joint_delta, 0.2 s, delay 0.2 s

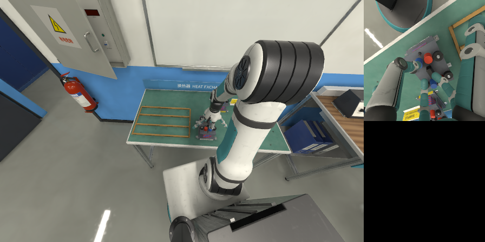R joints 22 10 134 0 36 -8, 402 -141 146, 0 -1 -100, 97 -25 0, 35, tips 0 -25 147, 112 -36 130, 15 21 147, -15 21 147, -108 -35 134. Torso joints 692. Base. Camera 11 166 828, 56 -16 -82, -27 -96 0

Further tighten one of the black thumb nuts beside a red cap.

R380503523339461547499t500500499i501499499m500500500r500500500l494498494 B500500500
